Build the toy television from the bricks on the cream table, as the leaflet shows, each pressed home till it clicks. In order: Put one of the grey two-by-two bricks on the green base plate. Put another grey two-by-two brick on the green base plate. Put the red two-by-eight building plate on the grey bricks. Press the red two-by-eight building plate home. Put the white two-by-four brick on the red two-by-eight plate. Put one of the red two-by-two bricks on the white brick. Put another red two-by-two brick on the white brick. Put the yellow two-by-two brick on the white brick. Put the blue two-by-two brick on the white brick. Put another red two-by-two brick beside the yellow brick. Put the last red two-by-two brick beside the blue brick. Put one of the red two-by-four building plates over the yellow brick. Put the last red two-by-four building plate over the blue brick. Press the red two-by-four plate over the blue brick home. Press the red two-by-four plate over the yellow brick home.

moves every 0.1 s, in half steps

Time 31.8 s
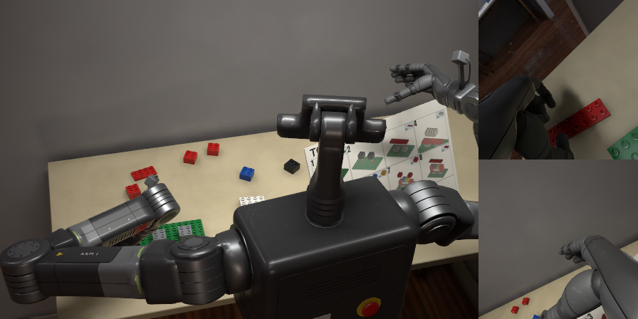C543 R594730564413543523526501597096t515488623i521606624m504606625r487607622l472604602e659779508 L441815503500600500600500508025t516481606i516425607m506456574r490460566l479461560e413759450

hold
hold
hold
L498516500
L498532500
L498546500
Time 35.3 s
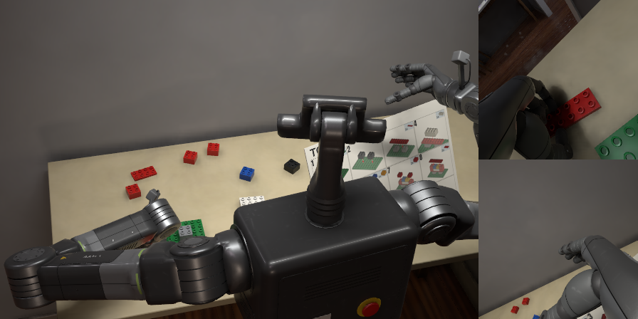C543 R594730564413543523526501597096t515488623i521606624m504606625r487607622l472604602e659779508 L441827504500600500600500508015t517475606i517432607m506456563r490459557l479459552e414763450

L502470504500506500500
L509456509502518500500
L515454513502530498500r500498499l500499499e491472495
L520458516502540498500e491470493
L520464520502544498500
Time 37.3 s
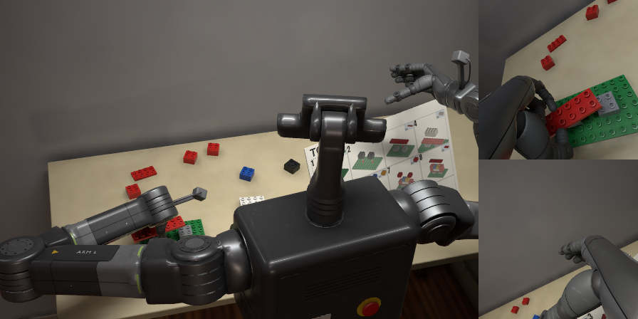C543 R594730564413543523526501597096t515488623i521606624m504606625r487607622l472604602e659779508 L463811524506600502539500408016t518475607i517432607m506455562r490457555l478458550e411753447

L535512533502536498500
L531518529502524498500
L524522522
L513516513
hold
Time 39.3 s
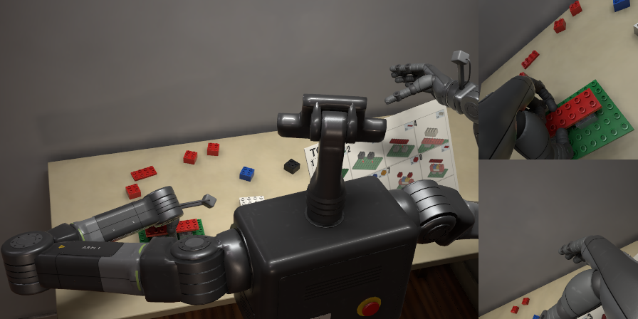C543 R594730564413543523526501597096t515488623i521606624m504606625r487607622l472604602e659779508 L470817530505600502521501402016t518475607i517432607m506455562r490457555l478458550e413757453

L498510500
L498504500
hold
L500502500
L500504500
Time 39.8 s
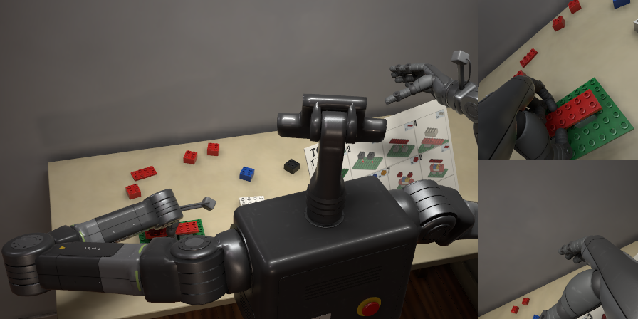C543 R594730564413543523526501597096t515488623i521606624m504606625r487607622l472604602e659779508 L470819530505600502521501402016t517475606i517432608m506455562r490457555l478458550e413757453

L500506500
hold
L500506500
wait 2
L498504498
Le498494502
hold
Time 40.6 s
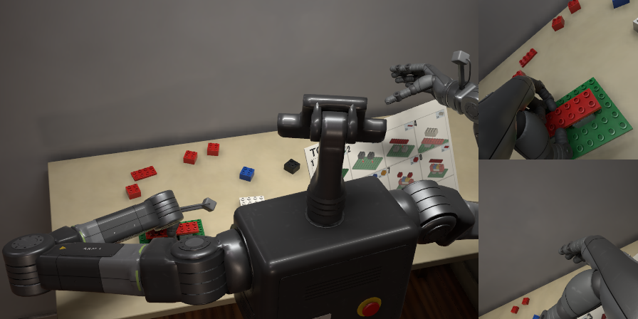C543 R594730564413543523526501597096t515488623i521606624m504606625r487607622l472604602e659780508 L470819530505600502521501402016t517474606i517432608m506455562r490457555l478458550e413757453

hold
hold
L498498500
L498494500
hold
L500496500
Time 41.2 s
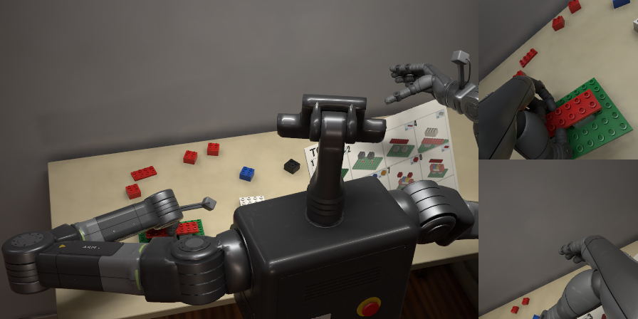C543 R594730564413543523526501597096t515488623i521606624m504606625r487607622l472604602e659779508 L470819530505600502521501402016t517474606i517432608m506455562r490457555l478458550e413757454

hold
L500498500
hold
L500498500500500498500
L498498498501498492500
L498500498503498492500
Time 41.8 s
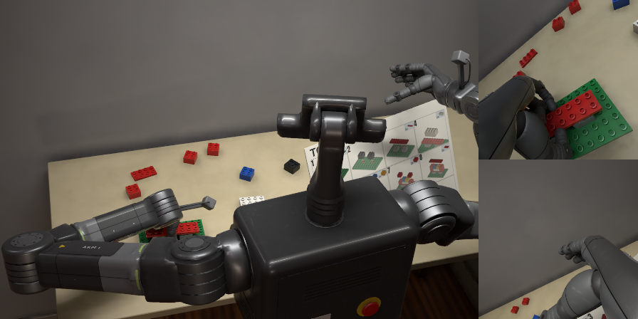C543 R594730564413543523526501597096t515488623i521606624m504606625r487607622l472604602e659779508 L470819530507600502521500402016t517474606i517432608m506455562r490457555l478458550e413757453

L498502498
L498502500
L498504500500500498500
L498506500
L500506500
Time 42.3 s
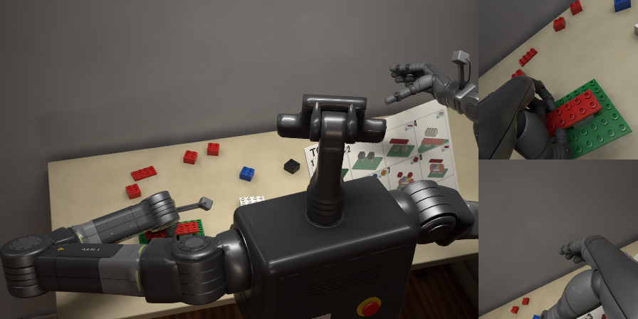C543 R594730564413543523526501597096t515488623i521606624m504606625r487607622l472604602e659779508 L470819530509600503522501402016t517474606i517432608m506455562r490457555l478458550e412757451

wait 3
Lt500497500i500504499
L500502500t500500501i500501500
Lt500501500i500499500
L498500500t500502500i500498500
L498498500t500503500i500497500
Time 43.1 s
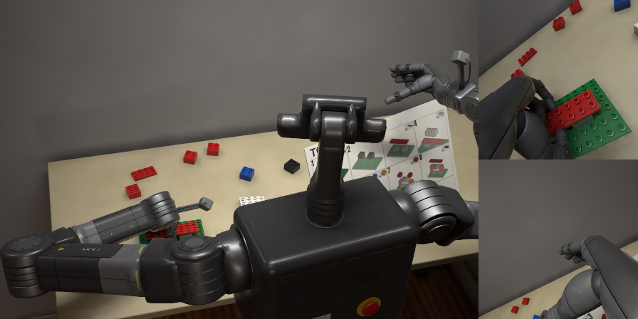C543 R594730564413543523526501597096t515488623i521606624m504606625r487607622l472604602e659780508 L470820530509600503522501402018t516476606i517430608m506455562r490457555l478458550e413757452

L498496500t500503500i500497500
L500482498506500501500t499508501i499492500m500501504r500502504l500502503
L500466498512500503500t498512508i498488508m500501506l500501503
L500458496523500506500m500500506r500502507l501502506
L497460494531500507500i499494506m500500506r500500504l501501503
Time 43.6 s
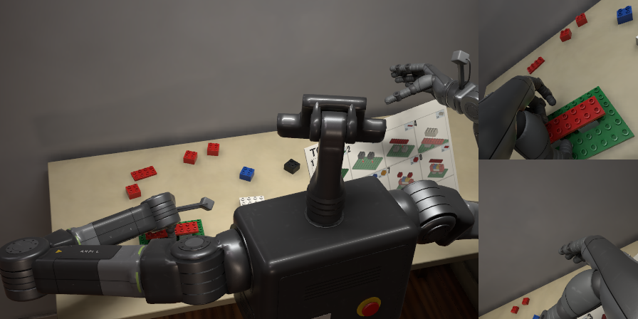C543 R594730564413543523526501597096t515488623i521606624m504606625r487607622l472604602e659779508 L470814530507599513522511403038t515489614i515417615m506456569r490459562l478460556e412756449

L497464492533502507500t499503503m500500506r500500504
L497468494529502505500t500501501l500500502
L500478496r500500502
L500490498508500501500t501500500r500500502
Ll501500502
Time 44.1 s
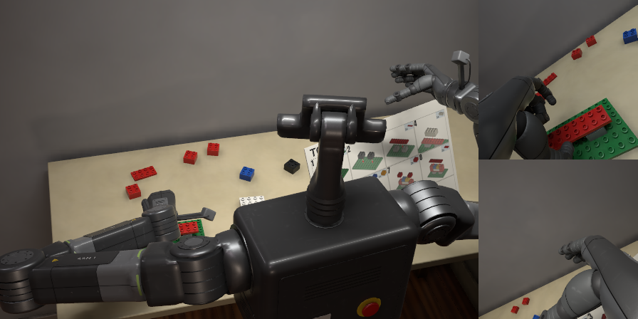C543 R594730564413543523526501597096t515488623i521606624m504606625r487607622l472604602e659779508 L469808529504596529520528406040t515491615i515415617m506456574r490459565l478460558e411756443

Lr500501501
hold
Lt504498501i500497500m500500501
Lt529484502i502487501m500501515r500501505l500501501
Lt550463493i504466498m498471546r498491535l499500516
Lt550443477i508452485m497419543r494449553l492480540
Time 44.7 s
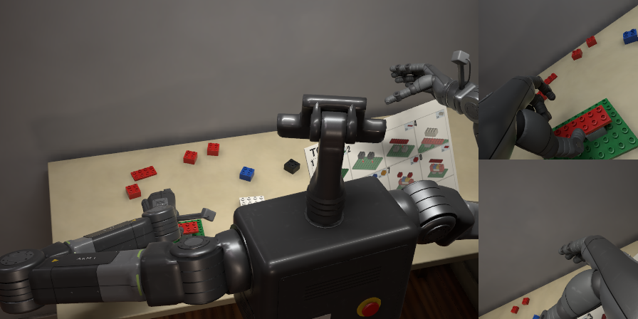C543 R594730564413543523526501597096t515488623i521606624m504606625r487607622l472604602e659779508 L469808529504596529520528406034t546475617i516398618m505454597r490461579l479462564e411756443

Lt524434464i508460481m499399511r493405529l482437536
Lt490440463i508479485m501428484r494414498l480424509
Lt481464478i504492492r499453482l488444487
Lt487486493i501501501m500495495r500488491l498482490
Lt496505505i494522519m499522513r501505504l500496497
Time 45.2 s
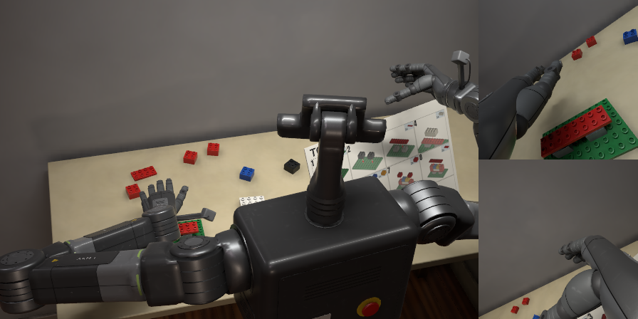C543 R594730564413543523526501597096t515488623i521606624m504606625r487607622l472604602e659779508 L469808529504596529520528406028t560398574i526358598m504353608r483362604l459383591e411756443

Lt494521513i491555530m499569515r502545516l502516509
Lt483535512i492580522m501595480r506586496l511557508
Lt472543502i497564507m503572454r507583458l517574479
Lt473535494m502530457r504545447l513552460
Lt482522494l509518467
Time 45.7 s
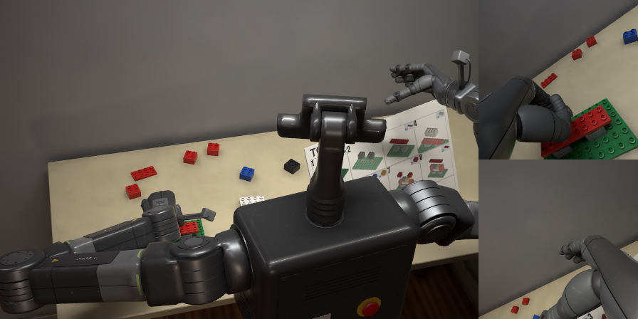C543 R594730564413543523526501597096t515488623i521606624m504606625r487607622l472604602e659779508 L469808529504596529520528406000t532445585i517444626m506456581r490460576l475460576e411756443

Li500503499m500501494
Lt496505499i500505499m500500497l501500494
L500506498t497503499
L499516494i500504499
L501524492
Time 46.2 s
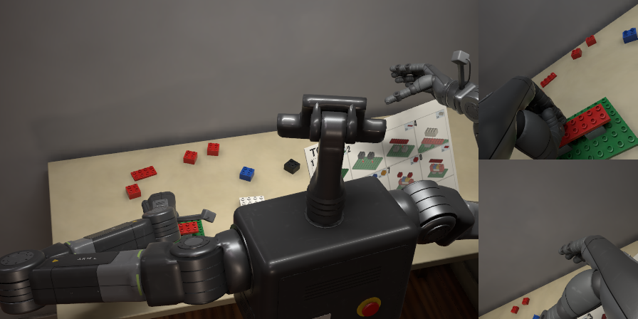C543 R594730564413543523526501597096t515488623i521606624m504606625r487607622l472604602e659779508 L469809529503596529520528406000t521456581i517451625m506456574r490460566l478461560e411757442

L499524494
L500522496
L500522498
L500522498
L500526498498500500500e503506508
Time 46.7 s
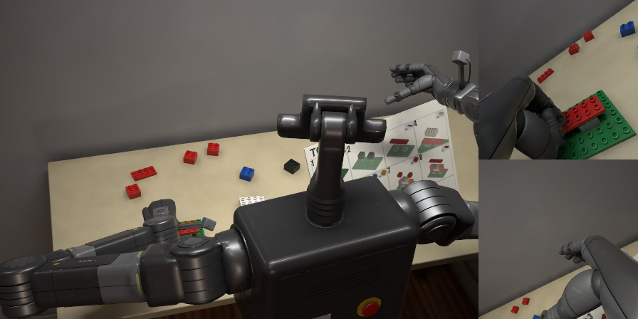C543 R594730564413543523526501597096t515488623i521606624m504606625r487607622l472604602e659779508 L470814528503595530520529406000t521456581i517452625m506456574r490460566l478461560e412759442

L502532496i500501500
L500538496
L502538496
hold
hold
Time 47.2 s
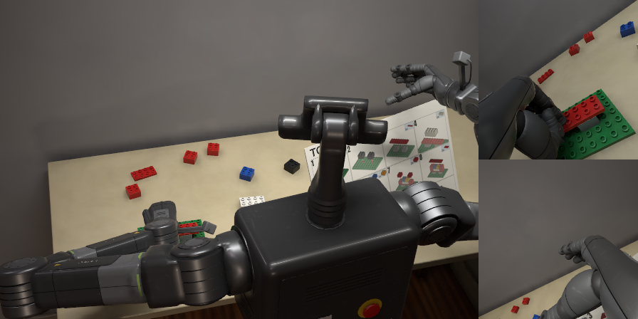C543 R594730563413543523526500597096t515488623i521606624m504606625r487607622l472604602e659780508 L470815528503595532520531407000t521456581i517451625m506456574r490460566l478461560e412759442

L500526498i500503499
L500516498
L500504500
L500490500i501503499
L500474498
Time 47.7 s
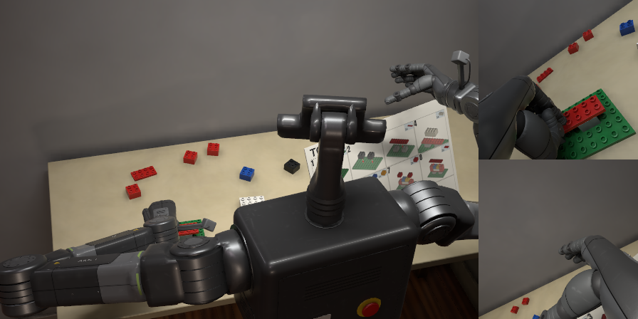C543 R594730564413543523526501597096t515488623i521606624m504606625r487607622l472604602e660780508 L470814528503596529520528406000t521456581i517452625m506456574r490460566l478461560e412759442

L499460494
L501458488i500499500
L503464486
L501478490i499498501
hold
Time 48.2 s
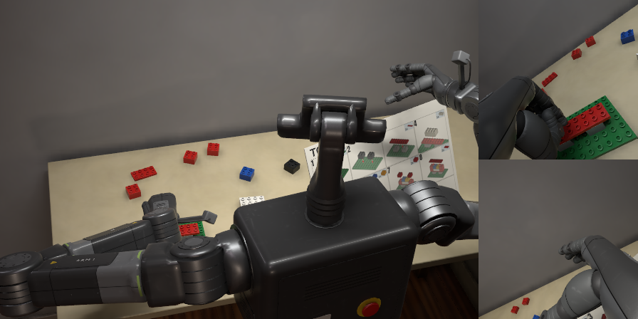C543 R594730564413543523526500597096t515488623i521606624m504606625r487607622l472604602e660779508 L470806525503596529520528406000t521456581i518452624m506456574r490460566l478461560e411755440

Li500501500
L500500500i500501500
hold
Lt500500502i500497501m500500501
Lt499501514i498482504m499499511
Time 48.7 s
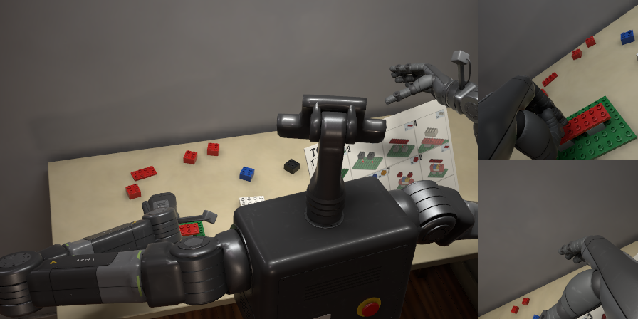C543 R594730564413543523526501597096t515488623i521606624m504606625r487607622l472604602e660779508 L470806525503596529520527406000t521456581i517452624m506457574r490460566l478461560e411755440

Lt497517536i499464504m499491531
Lt495544540i504454500m499463546l501500500
Lt496553525i505464498m501441536
Lt498537506i504477496m501456516
Lt499517497i504485496m501473501
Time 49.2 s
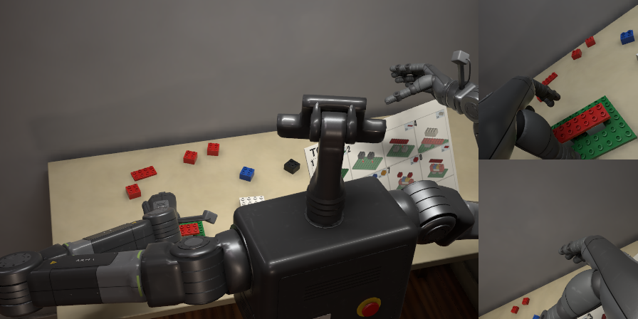C543 R594730564413543523526501597096t515488623i521606624m504606625r487607622l472604602e659779508 L470806525503596529520527406088t516507625i521403627m506404626r490460566l478461560e411755440

hold
hold
Lt500501500m500498500
hold
hold
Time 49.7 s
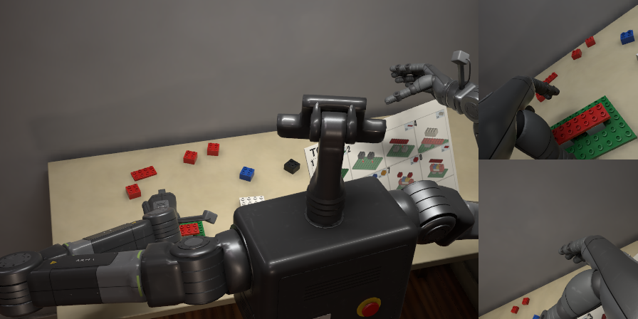C543 R594730564413543523526501597096t515488623i521606624m504606625r487607622l472604602e659779508 L470806525503596529520527406096t515513623i523396625m506394625r490460566l479461560e411755440

hold
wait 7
L513488511500500498500t500491501i500504500m500505500
L530478523498500496500t500485501i500510500m500511500e505502550
L554478543495502490500t500485501i500510500m500513500e511510581
L571486556492504483500t500487500i501507499m500513500e521514598
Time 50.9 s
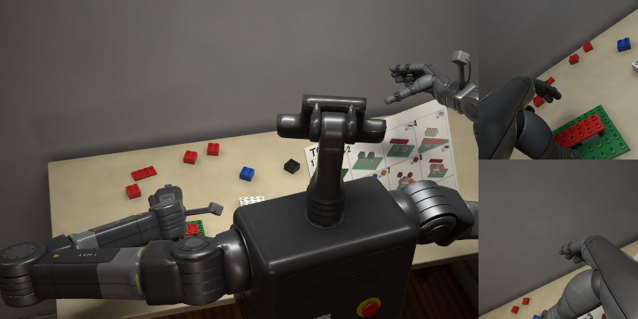C543 R594729563413543523526500597096t515488623i521606624m504606625r487607622l472604602e659779508 L476803529506596527521526406078t515498624i523407626m506404625r490460566l479461560e412756448

L584494567490506477500t500494500i501508499m500512500
L591500570487506473500t500496500i500504500m500505500
L593506572487508471500i500504500m500504500
L595512572487508469500t500495500i500501500m500501500l500500499e546522590
L591516570487508469500t500489500i500504500m500504500r500500498l500500498
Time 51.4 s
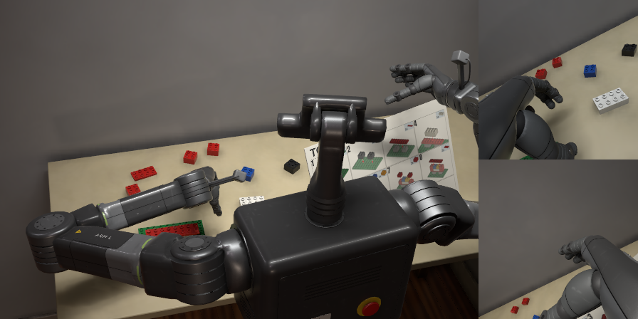C543 R594730564413543523526501597096t515488623i521606624m504606625r487607622l472604602e659779508 L498804545528594517519511403061t515490624i524414625m506415625r490460566l478461560e421762472

L586520566487506471500t500499500i500501500m500501500r500499500l501500500
L576526557490506477500t500504500i500501500r500500501
L563530548492504483500r500500501l500500501
L543532534497502488500
L528530522
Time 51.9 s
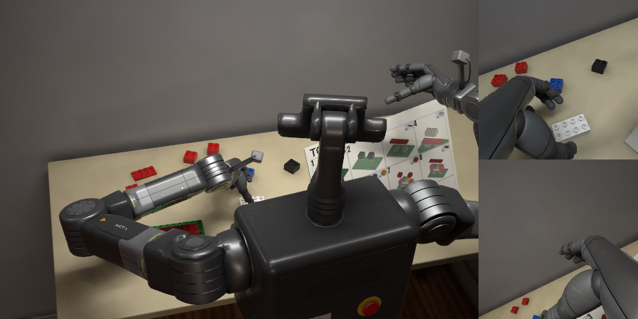C543 R594730564413543523526501597096t515488623i521606624m504606625r487607622l472604602e659779508 L517810559545589507516500401059t515490624i524416625m506416625r490460566l479461560e432768486

L513520509e513510509
hold
hold
hold
hold
L498518498500500498500t500497500i500503500m500503500
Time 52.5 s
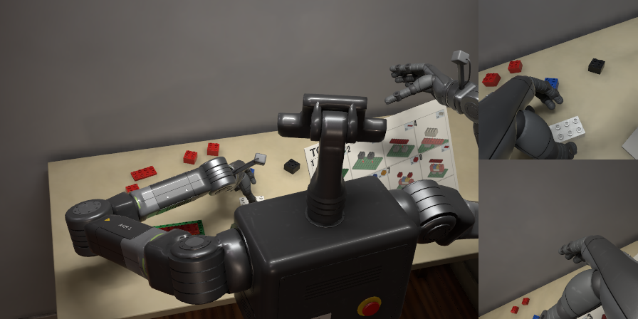C543 R594730564413543523526501597096t515488623i521606624m504606625r487607622l472604602e659779508 L518813560546589508516500401060t515490624i524416625m506416625r490460566l478461560e434770487

L498536496500502498500t500495500i500505500m500505500
L498544496t500495500i500505500
L498534498t500496500i500505500m500505500
L500520498t500496500i500505500m500505500
Lt500496500i500505500m500505500
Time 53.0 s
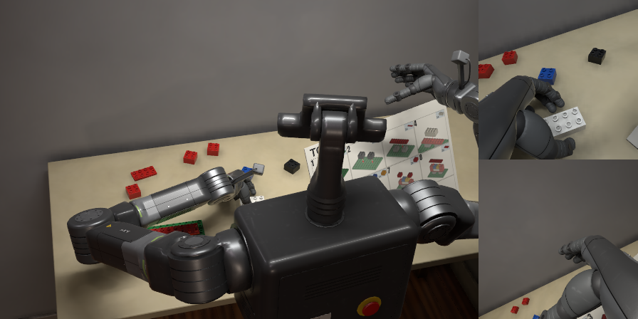C543 R594730564413543523526501597096t515488623i521606624m504606625r487607622l472604602e659779508 L518821560547588507515500401046t515484624i524423625m506423625r490460566l478461560e435774485

Lt500496500i500505500m500505500
Lt500496500i500505500m500505500
Lt500496500i500505500m500504500
Lt499496500i500505500m500504500
Lt499496500i500505500m500504500
